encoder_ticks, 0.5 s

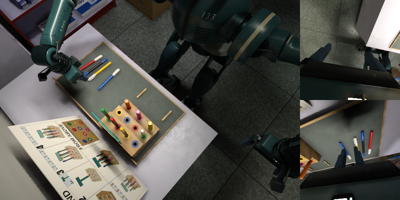R joints 106 27 -112 64 -61 96 -142, 532 -199 109, -26 3 -97, -9 -100 0, 24. L joints 15 110 -6 106 112 -94 13, 338 473 188, 0 0 -100, 0 -100 0, 110. Torso joints 305. Base. Camera 598 267 824, -24 -25 -94, -70 72 -2
3259,2353,775,2773,1354,3140,435,24,2221,3303,1980,3250,3317,980,2193,110,305,0,0,2048

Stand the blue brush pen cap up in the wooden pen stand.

3161,2321,759,2567,1374,3263,275,24,2222,3303,1979,3250,3317,979,2192,110,306,0,0,2048
